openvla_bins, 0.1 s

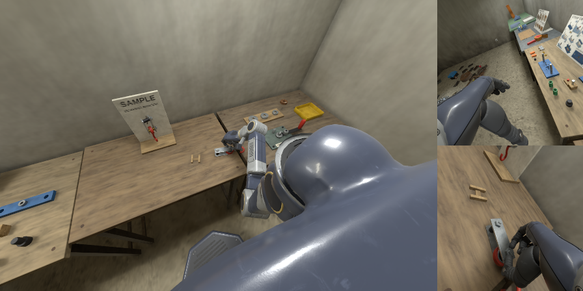R 62 14 823, 0 61 79, -82 -45 35, 6, tips 17 32 107, 18 60 108, 7 44 69, -9 40 61, -21 40 55. L -569 264 166, -21 46 86, 82 -40 42, 96, tips 15 12 123, 21 -106 124, 4 -106 125, -13 -107 122, -28 -104 102. Base. Head -36 53. Camera 1523, 0 -61 -80

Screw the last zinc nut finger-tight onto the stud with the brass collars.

128 129 127 128 150 158 0 128 128 128 128 128 128 128 128 128 128 128 128 128 128 128 128 128 128 128 128 128 255 128 128 128 128 128 128 128 128 128 128 128 128 128 128 128 128 128 128 128 128
